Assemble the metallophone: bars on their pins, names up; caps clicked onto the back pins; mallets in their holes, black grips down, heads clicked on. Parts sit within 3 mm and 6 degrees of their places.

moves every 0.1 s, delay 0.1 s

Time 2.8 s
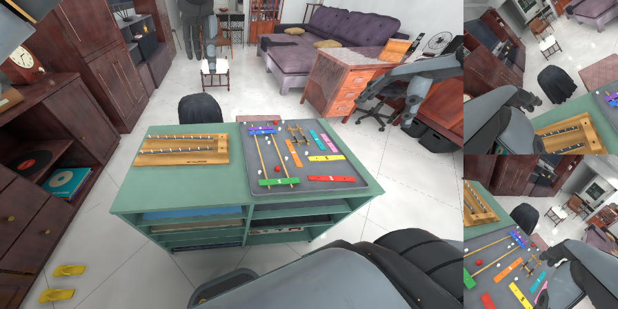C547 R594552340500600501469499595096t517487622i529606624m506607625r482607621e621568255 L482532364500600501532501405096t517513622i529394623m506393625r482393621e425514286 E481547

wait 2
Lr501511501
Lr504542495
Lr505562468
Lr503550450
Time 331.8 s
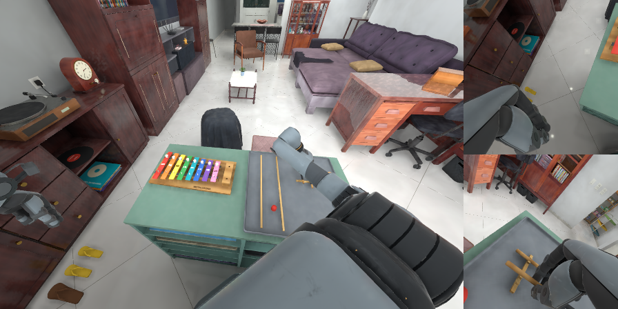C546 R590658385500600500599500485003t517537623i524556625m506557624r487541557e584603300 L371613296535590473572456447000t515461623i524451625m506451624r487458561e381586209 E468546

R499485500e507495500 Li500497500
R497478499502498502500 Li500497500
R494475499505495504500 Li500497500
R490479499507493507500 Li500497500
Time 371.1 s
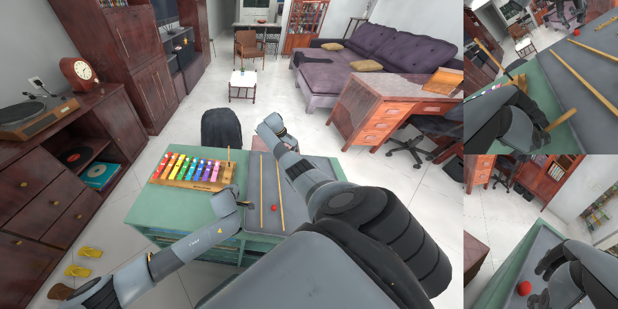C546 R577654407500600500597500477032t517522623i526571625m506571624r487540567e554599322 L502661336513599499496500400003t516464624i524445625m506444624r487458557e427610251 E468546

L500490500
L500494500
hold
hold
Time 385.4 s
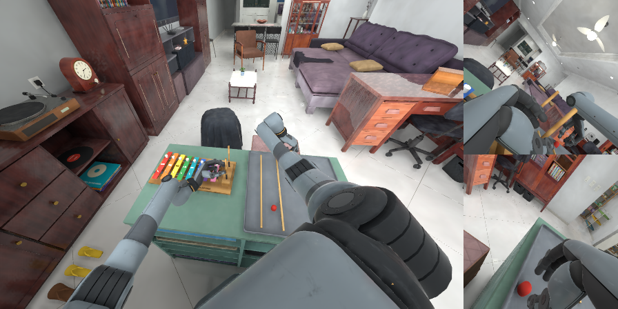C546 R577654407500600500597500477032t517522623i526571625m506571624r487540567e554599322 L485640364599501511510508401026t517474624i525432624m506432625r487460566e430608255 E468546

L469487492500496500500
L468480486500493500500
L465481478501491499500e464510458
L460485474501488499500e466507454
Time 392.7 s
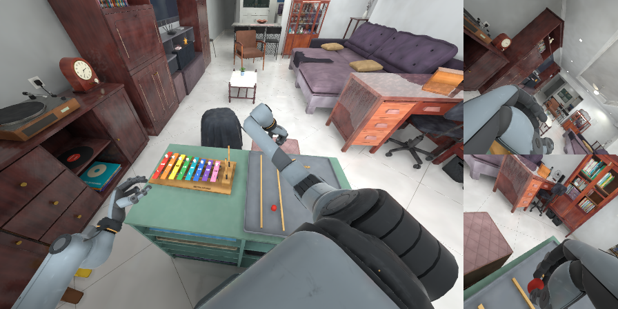C546 R551632401501600500596499527014t516531623i525562625m506560624r486543557e560607312 L419619330575501566566509425026t517474624i525432624m506432625r487460566e400608193 E468546

R466485490500481501500
R466485490500481500500 L500500500
R466486490500481500500
R466485490500481501500
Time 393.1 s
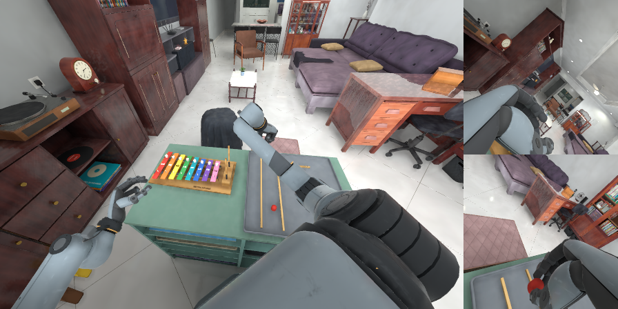C546 R538626397501600500586499551014t516531623i525562625m506560624r486543557e561608311 L419619330575501566566509425026t517474624i525432624m506432625r487460566e400608193 E468546

R466485490499481501500
R465485490499481501500
R465485490500482500500e498497504
R466485490500482500500e499496505
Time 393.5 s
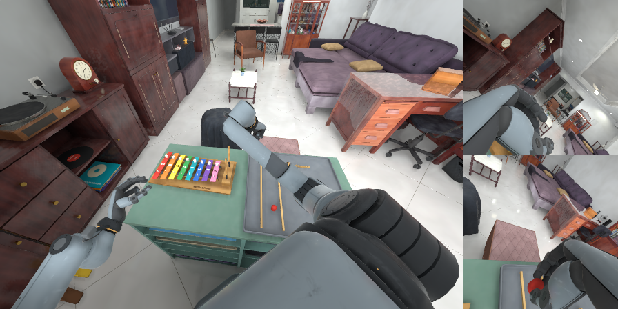C546 R522620393500600500568500573014t516531623i525562625m506560624r486543557e560608311 L419619330575501566566509425026t517474624i525432624m506432625r487460566e400608193 E468546

R466485490500481501500
R466485490500481501500
R467486490500481501500
R469487491500483500500
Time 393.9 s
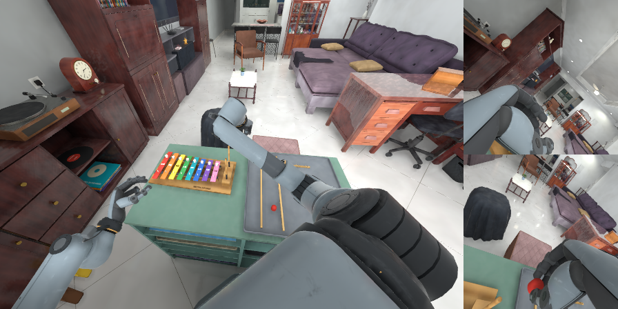C546 R507613388500600500545500590014t516531623i525562625m506560624r486543557e559607314 L419620330575501566566509425026t517474624i525432624m506432625r487460566e400608193 E468546

R474491492500486500500
R480496494500489501500
R487502496500493501500
R494507498500496500500
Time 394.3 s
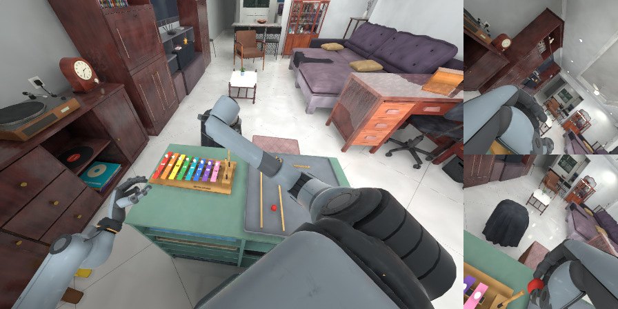C546 R497610385500600500526500597014t516531623i525562625m506560624r486543557e556606315 L419620330575501566566509425026t517474624i525432624m506432625r487460566e400608193 E468546

R499506499
hold
R500500500
hold
R500501500500500501500
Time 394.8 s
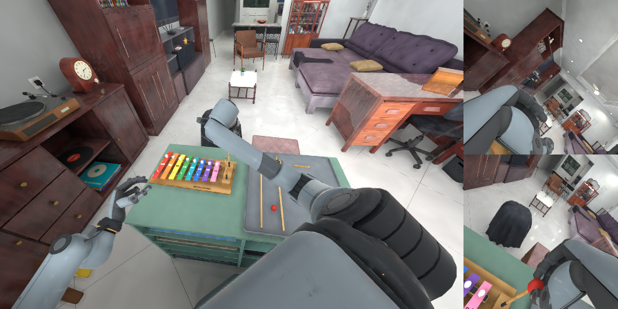C546 R496612385500600500524500597014t516531623i525562625m506560624r486543557e556607315 L419620330575501566566509425026t517474624i525432624m506432625r487460566e400608193 E468546

R501504501500500502500
R502508501500500503500
R502510500
R500509500500500501500
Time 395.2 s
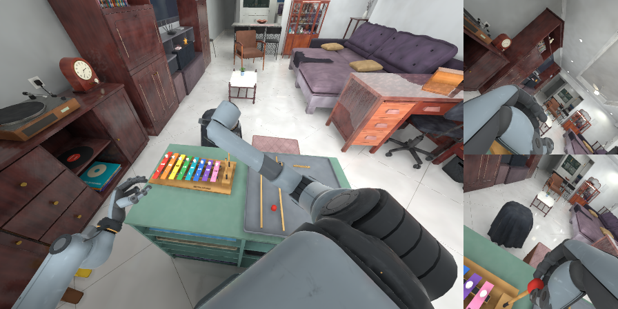C546 R496615385497600500524500597014t516531623i525562625m506560624r486543557e557608313 L419620330575501566566509425026t517474624i525432624m506432625r487460566e400608193 E468546

R500507500500500501500
R500505500
R500504500i499482493m500490495
R501505501
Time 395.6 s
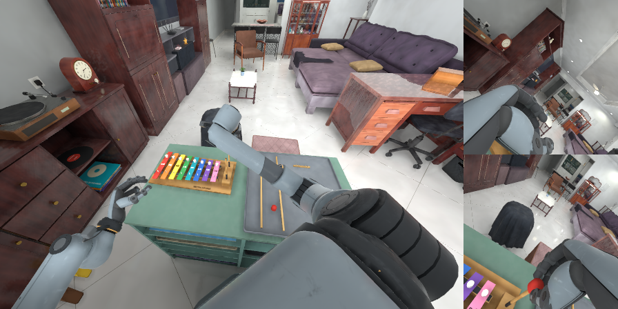C546 R496617385496600501524500597014t516531623i525562625m506560624r486543557e558609312 L419620330575501566566509425026t517474624i525432624m506432625r487460566e400608193 E468546

hold
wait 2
Rt505534484i498478490m500486493
R500504500t506536483i498477490m500485493
R500507500t506537483e503499500
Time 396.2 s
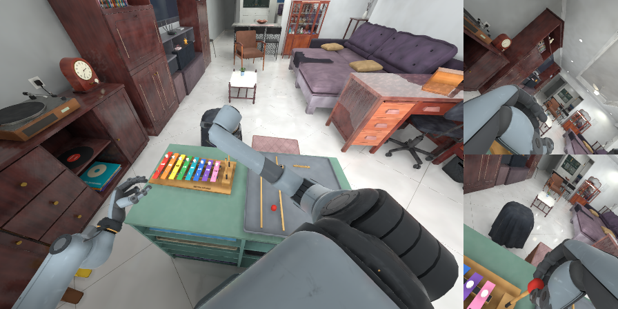C546 R496618386496600501524500597013t516531623i525562625m506560624r486543557e558609312 L419620330575501566566509425026t517474624i525432624m506432625r487460566e400608193 E468546

R501509500499500500500i498476490
R502511500498500499500
R501514500497500499500
R500517500496500499500
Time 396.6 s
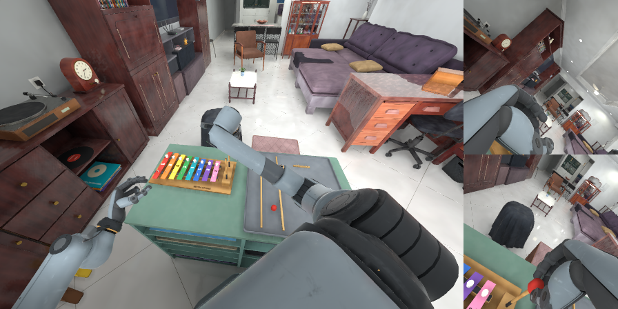C546 R497619386496600500524500597013t516531623i525562625m506560624r486543557e559609312 L419619330575500566566509425026t517474624i525432624m506432625r487460566e400608194 E468546

R500519500495500498500t506538481i498479491m500483491
R501519500
R501522500496500498500
hold
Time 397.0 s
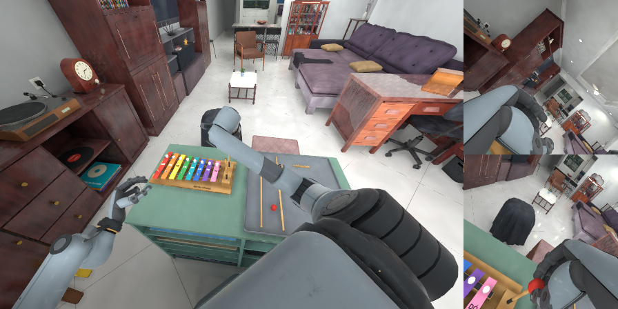C546 R496620386497600498524503597013t516531623i525562624m506559623r486543557e558609313 L419619330575500566566509425026t517474624i525432624m506432625r487460566e400608194 E468546

R501521500
R501518500498500500500
R501514501499500500500
R501510501500500500500
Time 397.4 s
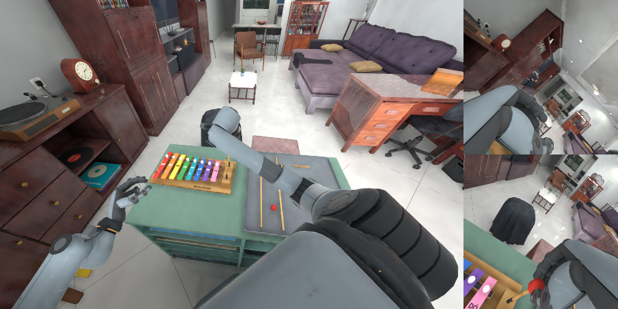C546 R496620386497600498524503597013t515531623i525561624m506559623r486543557e558609313 L419619331575500566566509425026t517474624i525432624m506432625r487460566e400608194 E468546

R501506501501500500500
R501503501501500500500
R500501501501500501500
R500501500
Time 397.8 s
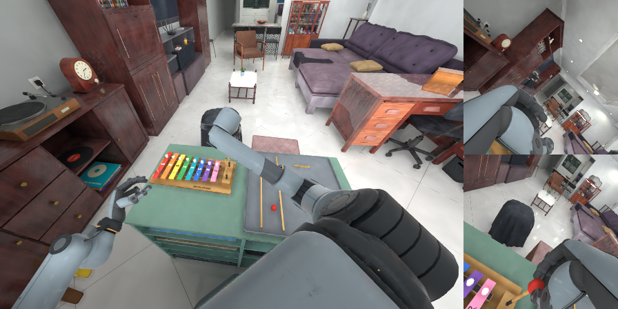C546 R497620386497600500524501597013t515531623i525562624m506559624r486543557e558609311 L419619330575501566566509425026t517474624i525432624m506432625r487460566e400608193 E468546

hold
hold
hold
Rt506532487i499482494m500486493
R500503500t504525491i499486496m500490495r500500499
